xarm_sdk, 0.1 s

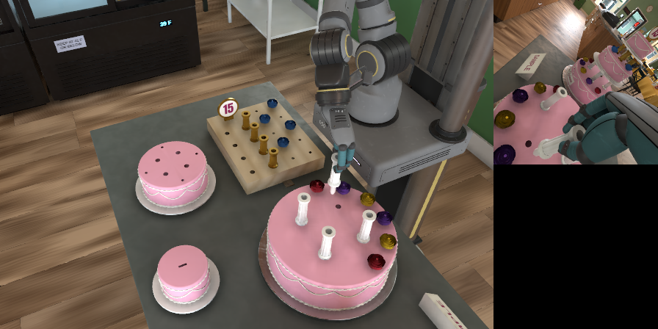R 329 228 985, 0 -1 -100, 32 95 -1, 10, tips 13 28 104, 20 48 105, 5 52 105. Base. Camera 733 697 1571, -29 -65 -70, -91 42 -2
arm.set_servo_cartesian([329.0, 228.3, 984.6, -179.6, -0.1, 161.2])
arm.set_gripper_position(102)
arm.move_thumb(12.9, 27.5, 104.4)
arm.move_index(20.2, 48.0, 105.2)
arm.move_middle(4.8, 51.6, 104.8)
base.move(0.0, 0.0, 0.0)

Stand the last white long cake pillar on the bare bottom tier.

arm.set_servo_cartesian([324.9, 248.4, 967.7, -179.5, -0.1, 161.9])
arm.set_gripper_position(0)
arm.move_thumb(14.0, 40.1, 100.5)
arm.move_index(19.0, 43.1, 103.4)
arm.move_middle(4.7, 45.4, 102.4)
